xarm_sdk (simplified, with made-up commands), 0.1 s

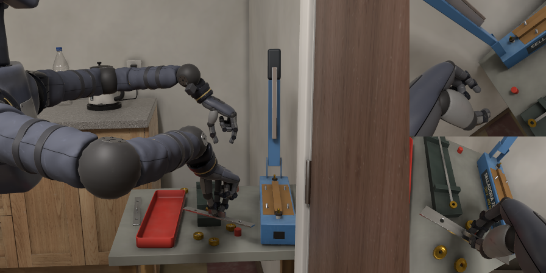R 540 -81 71, 2 1 -100, 71 71 2, 0, tips 15 40 124, 24 54 125, 6 54 125, -10 43 56, -22 42 51. L 620 274 153, 0 0 -100, -97 24 0, 19, tips 15 -23 125, 15 -70 126, 6 -43 74, -10 -41 66, -22 -39 59. Base. Camera 375 -1163 525, 13 96 -24, 99 -14 -2
right.set_servo_cartesian([539.8, -80.8, 71.1, 178.6, 0.4, 135.0])
right.set_gripper_position(0)
right.move_thumb(14.7, 39.5, 123.7)
right.move_index(23.5, 53.8, 125.5)
right.move_middle(6.4, 54.1, 124.7)
right.move_ring(-10.0, 42.5, 56.0)
right.move_little(-21.9, 41.5, 50.8)
left.set_servo_cartesian([620.5, 274.1, 152.8, -179.8, 0.0, -103.6])
left.set_gripper_position(165)
left.move_thumb(15.2, -23.2, 124.5)
left.move_index(14.9, -70.5, 125.8)
left.move_middle(6.0, -43.2, 73.8)
left.move_ring(-10.2, -40.5, 65.9)
left.move_little(-21.7, -38.8, 59.2)
base.move(0.0, 0.0, 0.0)

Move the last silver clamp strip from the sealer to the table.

right.set_servo_cartesian([537.9, -81.3, 56.0, 179.1, -0.1, 136.0])
right.move_thumb(16.0, 51.0, 119.5)
right.move_index(21.8, 47.0, 122.6)
right.move_middle(5.9, 48.3, 121.9)
right.move_ring(-10.5, 42.0, 56.7)
right.move_little(-21.6, 41.5, 50.7)
left.set_servo_cartesian([621.2, 275.0, 152.0, -179.9, -0.1, -103.6])
left.set_gripper_position(166)
left.move_thumb(15.0, -23.2, 124.5)
left.move_index(14.6, -70.1, 125.7)
left.move_middle(6.0, -43.4, 74.0)
left.move_ring(-10.2, -40.7, 65.3)
left.move_little(-21.2, -39.2, 59.4)
base.move(0.1, 0.0, 0.0)
